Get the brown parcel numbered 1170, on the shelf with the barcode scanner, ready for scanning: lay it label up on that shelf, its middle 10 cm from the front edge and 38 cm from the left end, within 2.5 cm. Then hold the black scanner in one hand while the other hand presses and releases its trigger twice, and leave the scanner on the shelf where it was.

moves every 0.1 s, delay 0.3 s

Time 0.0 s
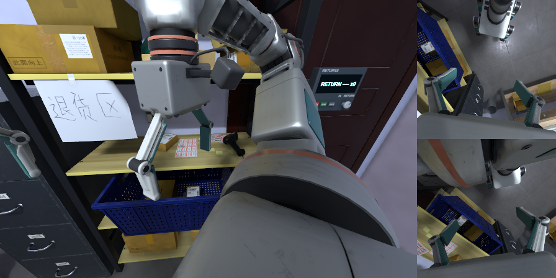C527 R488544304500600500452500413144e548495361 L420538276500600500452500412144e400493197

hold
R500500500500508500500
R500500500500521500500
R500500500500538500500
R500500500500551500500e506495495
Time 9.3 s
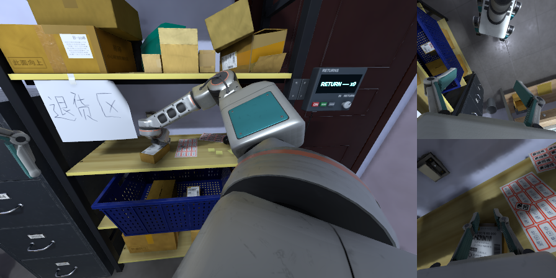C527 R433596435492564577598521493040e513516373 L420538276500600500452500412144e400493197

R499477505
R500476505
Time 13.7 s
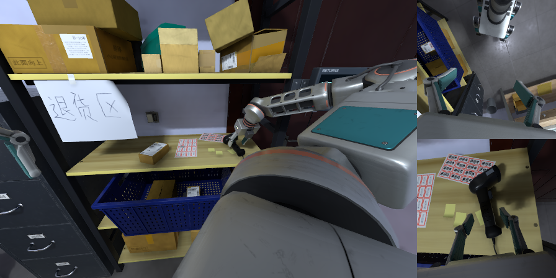C527 R539594424486585551597500526072e603510332 L420538276500600500452500412144e400493197

hold
R500503502
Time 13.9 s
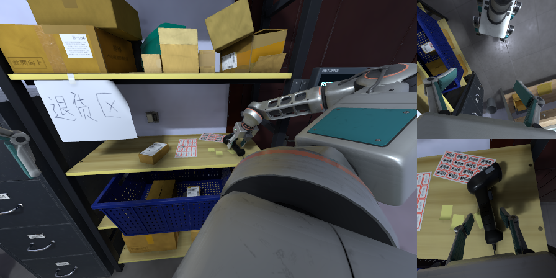C527 R539598426486585551597500526072e602512335 L420538276500600500452500412144e400493197

hold
R500501500500501500460
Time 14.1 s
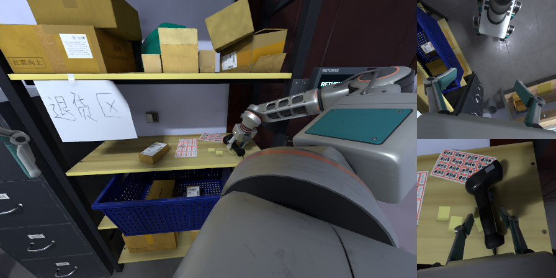C527 R538601428486585551597500526072e601514338 L420538276500600500452500412144e400493197

R500500500500501500460
R500500499500500500460
hold
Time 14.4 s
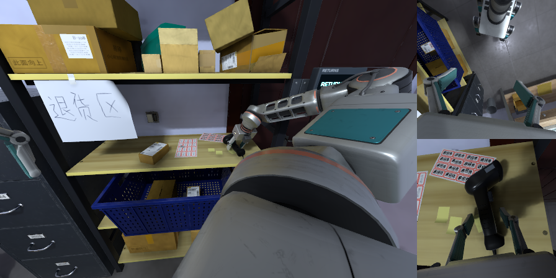C527 R538602428486585551597500526072e601514338 L420538276500600500452500412144e400493197

R500500500500500500460
R500500500500500500490
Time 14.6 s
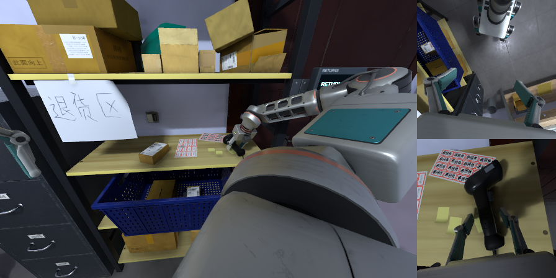C527 R538602428487585551597500525072e601514338 L420538276500600500452500412144e400493197

R500500500500500500490
R500500500500500500490
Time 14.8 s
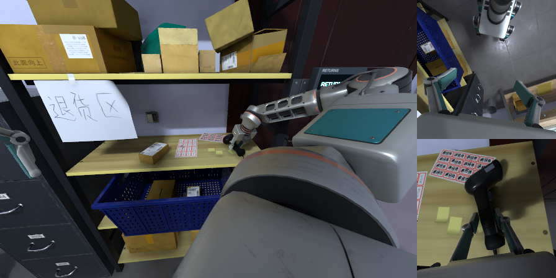C527 R538602428487585551597500525044e601514338 L420538276500600500452500412144e400493197

hold
hold
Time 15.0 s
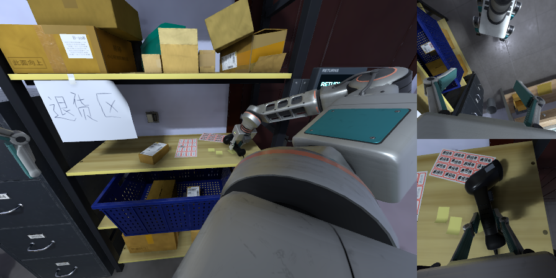C527 R538602428486585551597500525040e601514338 L420538276500600500452500412144e400493197

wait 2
R500497499 L501502502501499499500
R499493498 L502504506502499498486
R496486495 L505508511505498497500
R493480492499499502500 L507512517507497496463
R488475486496498505500 L510517524510495494500
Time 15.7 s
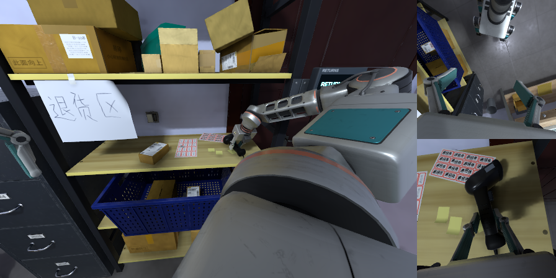C527 R538602428487585551597500525039e601514338 L420539276500600500452500412144e400494197

R483474480493498508500 L512521530512494492466
R476476474490497512500 L514524535515493490500
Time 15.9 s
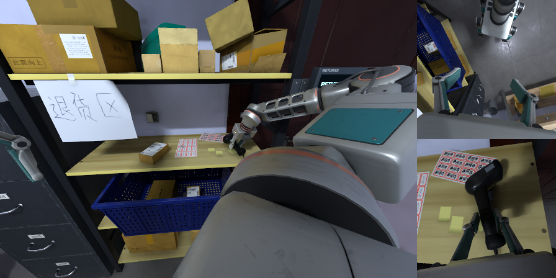C527 R538599427486585551597500525039e601513337 L421540278502600503453504412125e399495197

R470480469487496514500 L515526538516492490465
R467483466485495516500e512518496 L515527539517492489500
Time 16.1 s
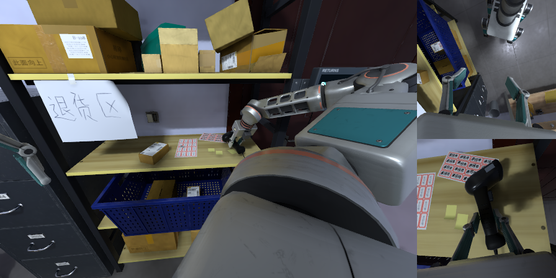C527 R536595425483586548596504526039e602512336 L423543283505599509456511411103e396498198

R464484465484494517500 L516527539517492490465
R463485465484494518500 L516526539517492489500
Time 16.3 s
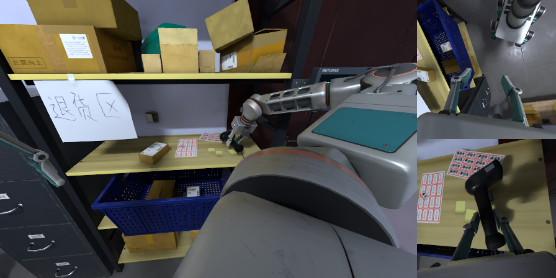C527 R532591420477587543595512527039e603512334 L425547289511598518461521410078e393504200

R463486465484494517500 L515525538518492490465
R463486465484494517500 L515525537518492489500
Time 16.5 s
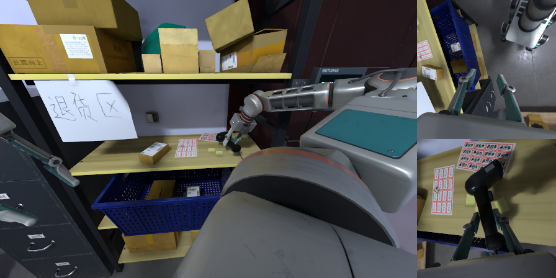C527 R526588414468588534593523528039e605514333 L428552296515595528467531411054e389511202

R462487465483494517500 L515525535518492489479e488554506
R462487465483494517500 L514525534518493489500
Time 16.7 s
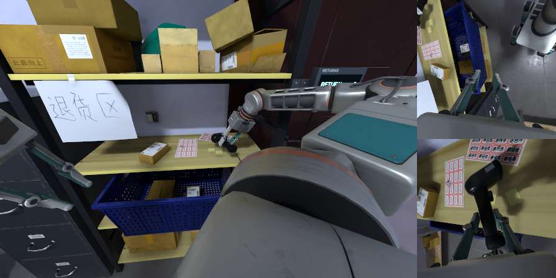C527 R519586408457587524589535529039e606518333 L431557302519591538473542413030e386519203

R462488465482494516500 L514524533518493490500
R462487465483493515500 L513523532518494490500
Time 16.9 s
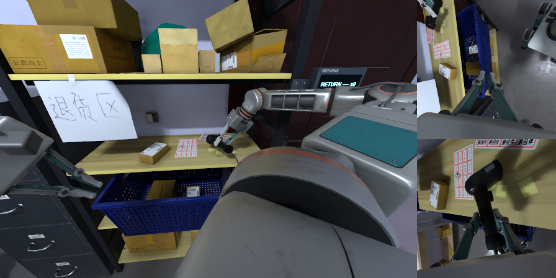C527 R513583402448584515584546528039e607521334 L433561309523585548480552417006e384527204

R462488465482493515500 L513522529518494490500
R463490465482493515500 L513523528518495489500
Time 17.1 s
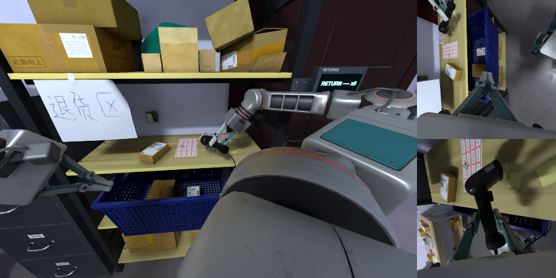C527 R507581396440580504578557525039e608525335 L436565314525578557487561422000e382536205

R462490465482493515500 L512522526518495489500
R463491465482493515500e493526519 L511522523518496489500
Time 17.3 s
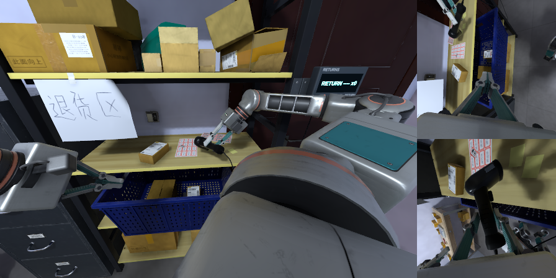C527 R500578390433574494572566522039e608529338 L438568320527570566494570428000e381544206

R463491464482492514500 L511521521519496489500
R464492464482492514500 L510521518519497489500
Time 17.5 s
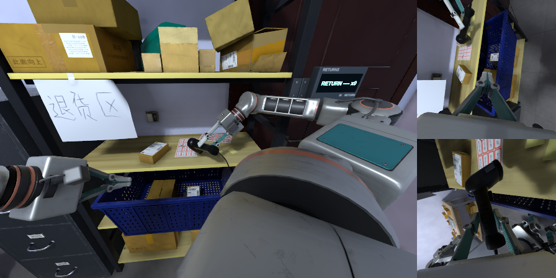C527 R494577384428567483565574517039e607532341 L440572325529561574501577436000e381554206

R464493464482492513500 L510521516519498490500
R464494464482492513500 L508520513519498490500
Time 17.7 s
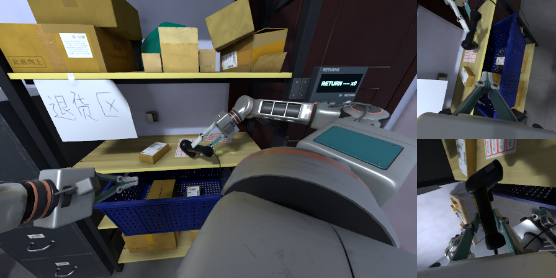C527 R487576378423558473557581511039e605536344 L442576329531551580507583444000e382564206

R464494463482491513500 L508519510518499490500
R466496463482491513500 L507518507518499490500
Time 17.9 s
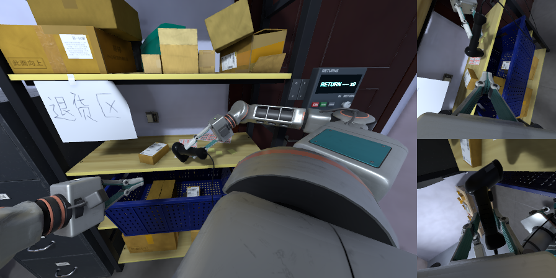C527 R481575372420548463550586505039e603541348 L444580332533540586514588454000e384576205

R467496464483491512500 L505516506516500491500
R471497468484492511500 L504513504514500493500
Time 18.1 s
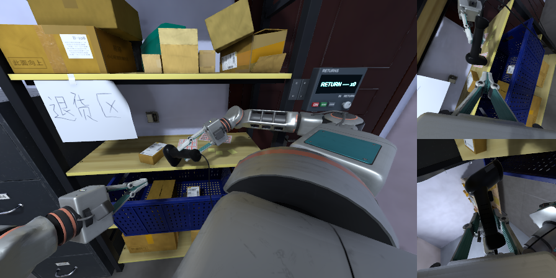C527 R476574367419540457545589499039e601544351 L445583334534531589518591462000e388587203

R476497473487493509500 L503510502512500495500
R482498480490495506500 L503508501508500496500
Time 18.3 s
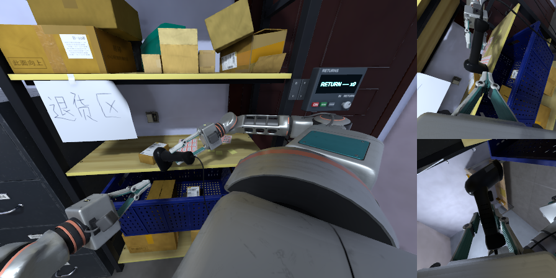C527 R470573361419529448538592492039e597546355 L446586335535519592524593471000e392597201

R488499486493497504500 L502505500506500497500
hold
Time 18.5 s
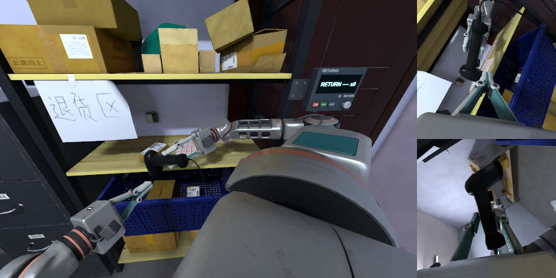C527 R464572353421516440531593483039e593549359 L447589336536508593529594481000e396604199

R498500497
R500499500500500501500 L500500500
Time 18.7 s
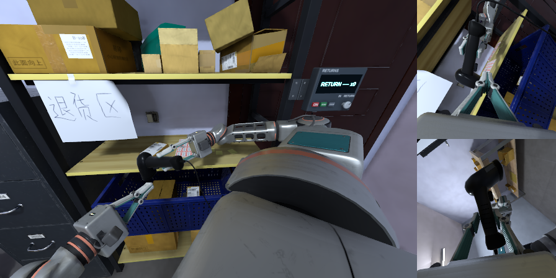C527 R461572351422510438529593479039e590550362 L448590336536503593530594485000e398607197

hold
R500500500
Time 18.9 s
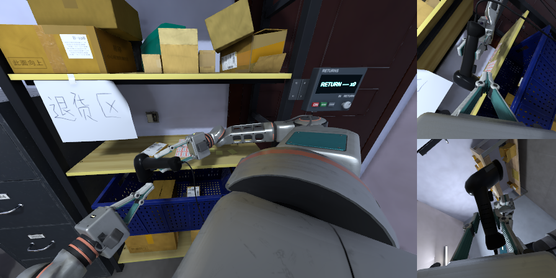C527 R459572349423507437528593476039e588550364 L448590336536500593532594488000e399609197

hold
hold
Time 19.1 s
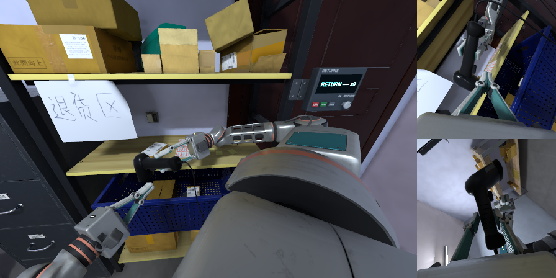C527 R459572349423507437528593476039e588550364 L448590336536500593532594488000e399609197

hold
hold
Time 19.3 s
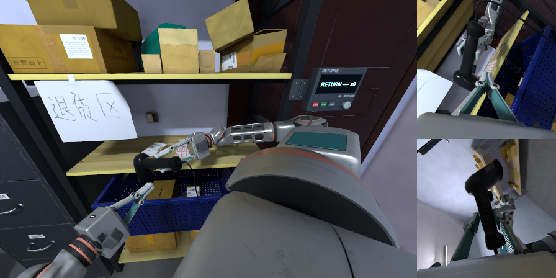C527 R459572349423507437527593477039e588550364 L448591336536500593532594488000e399609197

hold
hold
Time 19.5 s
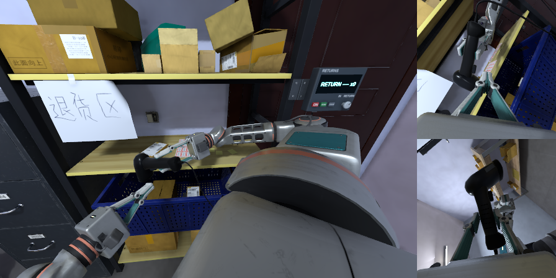C527 R459572349423507437527593477039e588550364 L448591336536500593532594488000e399609197

hold
hold
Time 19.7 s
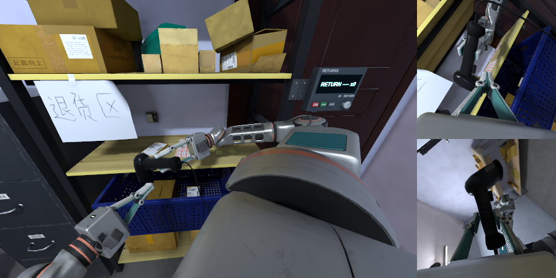C527 R459572349423507437527593477039e588550364 L448591336536500593532594488000e399609197

hold
hold
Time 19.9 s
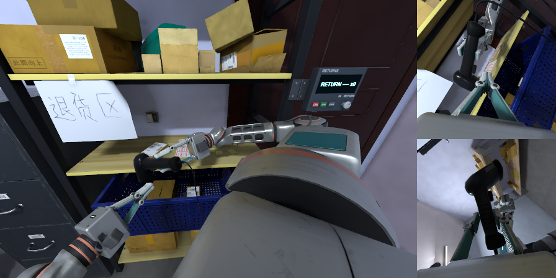C527 R459572349423507437527593477039e588550364 L448591336536500593532594488000e399609197

hold
hold
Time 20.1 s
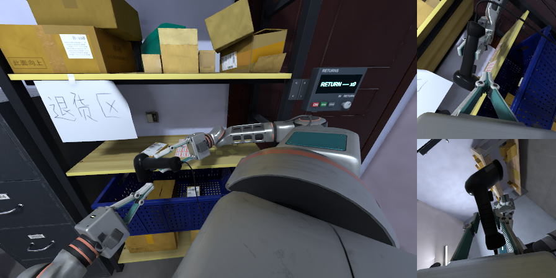C527 R459572349423507437527593477039e588550364 L448591336536500593532594488000e399609197

hold
hold
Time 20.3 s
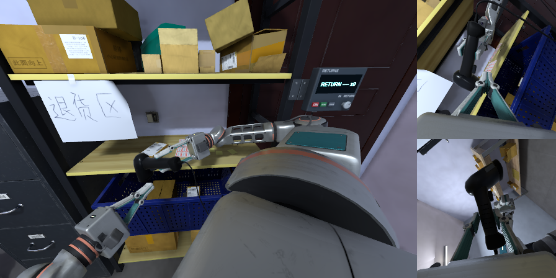C527 R459572349423507437527593477039e588550364 L448591336536500593532594488000e399609197

hold
hold
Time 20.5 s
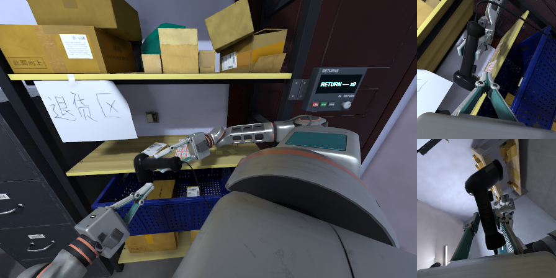C527 R459572349423507437527593477039e588550364 L448591336536500593532594488000e399609197

hold
hold
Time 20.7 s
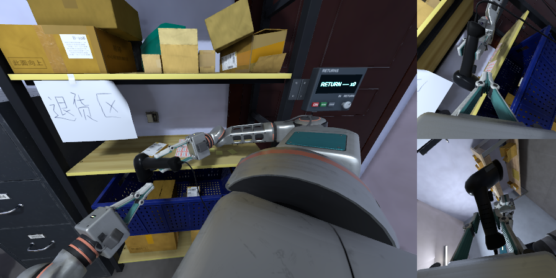C527 R459572349423507437527593477039e588550364 L448591336536500593532594488000e399609197

hold
hold
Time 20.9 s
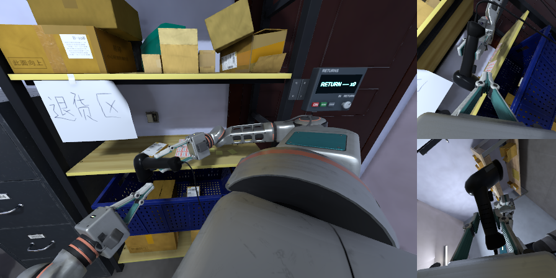C527 R459572349423507437527593477039e588550364 L448591336536500593532594488000e399609197

hold
hold
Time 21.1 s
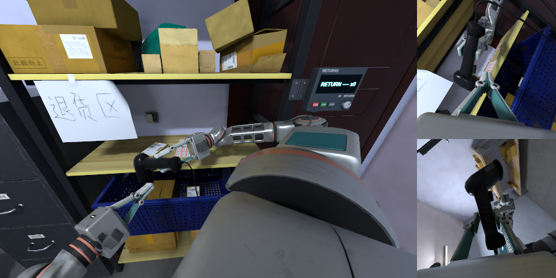C527 R459572349423507437527593477039e588550364 L448591336536500593532594488000e399609197

hold
hold
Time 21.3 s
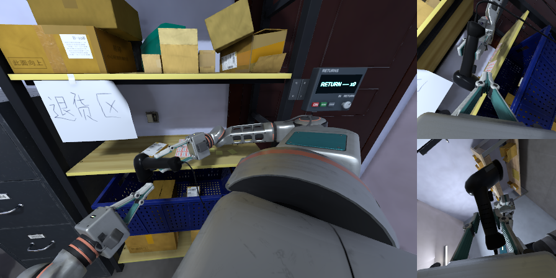C527 R459572349423507437527593477039e588550364 L448591336536500593532594488000e399609197

hold
hold
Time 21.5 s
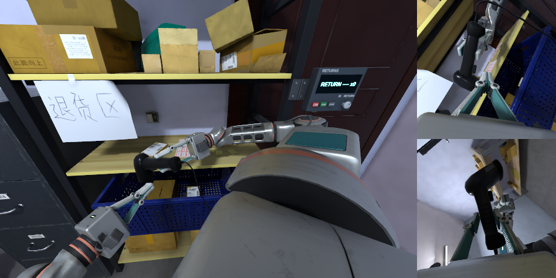C527 R459572349423507437527593477039e588550364 L448591336536500593532594488000e399609197

hold
hold
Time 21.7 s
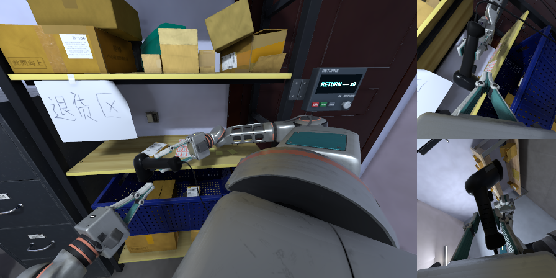C527 R459572349423507437527593477039e588550364 L448591336536500593532594488000e399609197

hold
hold
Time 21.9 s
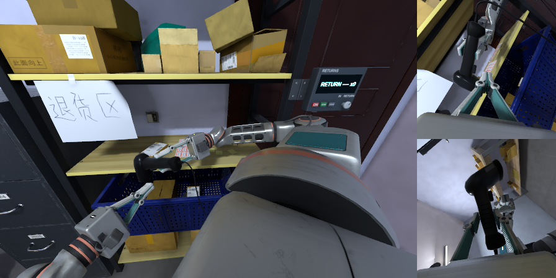C527 R459572349423507437527593477039e588550364 L448591336536500593532594488000e399609197

hold
hold
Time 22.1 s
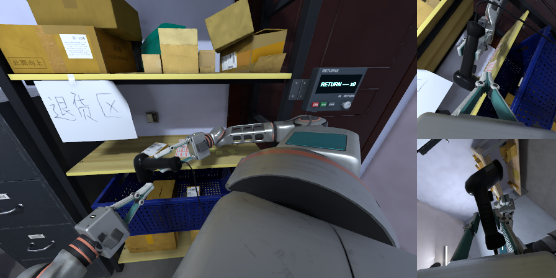C527 R459572349423507437527593477039e588550364 L448591336536500593532594488000e399609197

hold
hold
